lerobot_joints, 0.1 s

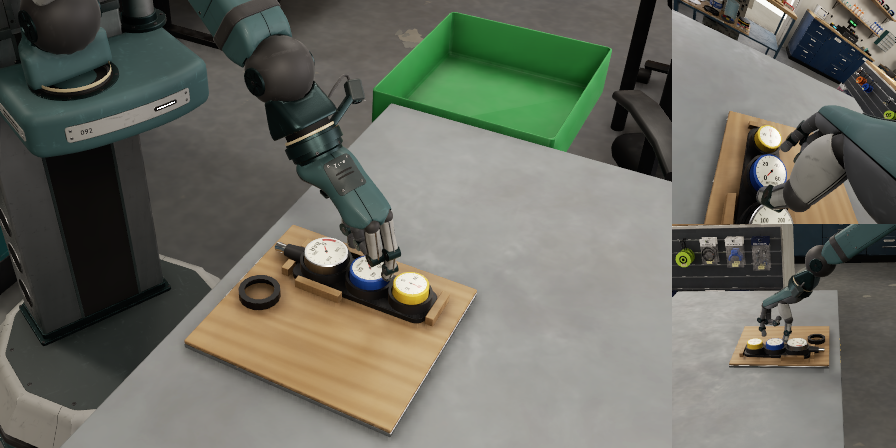R joints -8 28 98 16 15, 674 109 66, 2 16 -99, 100 -7 1, 34, tips 15 13 124, 15 81 125, 6 43 75. Torso joints 478. Camera 1266 -374 726, -63 46 -63, 59 81 0
{"j1.pos": -7.9, "j2.pos": 27.8, "j3.pos": 97.8, "j4.pos": 16.2, "j5.pos": 14.7, "grip.pos": 35, "thumb_x.pos": 14.9, "thumb_y.pos": 13.3, "thumb_z.pos": 124.3, "index_x.pos": 15.4, "index_y.pos": 80.9, "index_z.pos": 125.0, "middle_x.pos": 5.7, "middle_y.pos": 43.5, "middle_z.pos": 74.8, "t1.pos": 478.4}

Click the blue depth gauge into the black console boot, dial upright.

{"j1.pos": -7.4, "j2.pos": 27.1, "j3.pos": 100.0, "j4.pos": 13.4, "j5.pos": 23.1, "grip.pos": 36, "thumb_x.pos": 14.9, "thumb_y.pos": 12.6, "thumb_z.pos": 124.3, "index_x.pos": 15.4, "index_y.pos": 81.2, "index_z.pos": 125.0, "middle_x.pos": 5.7, "middle_y.pos": 43.4, "middle_z.pos": 74.8, "t1.pos": 478.5}
